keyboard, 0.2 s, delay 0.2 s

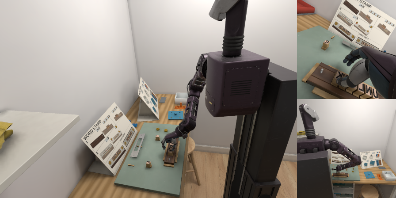R 44 747 790, -18 96 -22, -94 -10 33, 40, tips 12 13 105, 20 66 106, 5 66 106, -9 34 51, -18 34 46. Base. Camera 835, -5 45 89, 99 11 0

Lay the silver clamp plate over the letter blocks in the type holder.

> a41 r4 w25 i2 q2 l3 x1 ring -1 0 1
